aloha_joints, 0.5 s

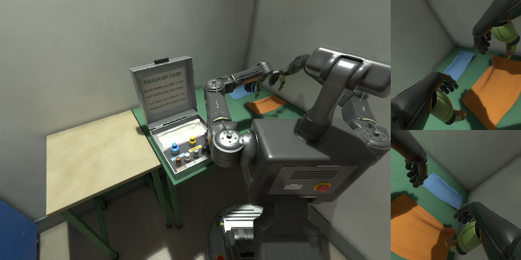R joints 89 29 -77 56 82 -62 -4, 686 -187 905, 3 -4 -100, 87 50 1, 52, tips 15 13 124, 21 80 125, 4 80 125, -13 81 122, -28 83 110. L joints 92 6 -85 71 56 -81 74, 610 -36 904, 1 -6 -100, -99 -12 0, 53, tips 15 -13 124, 21 -80 125, 4 -81 125, -12 -81 121, -28 -83 109. Torso joints 297. Base. Camera -350 318 1497, 73 0 -68, -1 -100 -1
[1.611, 0.110, -1.480, 1.235, 0.982, -1.411, 1.284, 0.55, 0.015, -0.013, 0.124, 0.021, -0.080, 0.125, 0.004, -0.081, 0.125, -0.012, -0.081, 0.121, -0.028, -0.083, 0.109, 1.550, 0.504, -1.335, 0.982, 1.427, -1.090, -0.074, 0.54, 0.015, 0.013, 0.124, 0.021, 0.080, 0.125, 0.004, 0.080, 0.125, -0.013, 0.081, 0.122, -0.028, 0.083, 0.110, 0.297, 0.000, 0.000, 0.000]

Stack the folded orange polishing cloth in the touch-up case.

[1.551, 0.032, -1.494, 1.066, 0.947, -1.317, 1.234, 0.55, 0.015, -0.013, 0.124, 0.021, -0.081, 0.125, 0.004, -0.081, 0.125, -0.012, -0.081, 0.121, -0.028, -0.083, 0.109, 1.502, 0.386, -1.305, 0.714, 1.456, -1.029, -0.256, 0.46, 0.015, 0.019, 0.124, 0.021, 0.078, 0.125, 0.004, 0.079, 0.125, -0.013, 0.076, 0.122, -0.028, 0.079, 0.110, 0.297, 0.000, 0.000, -0.001]
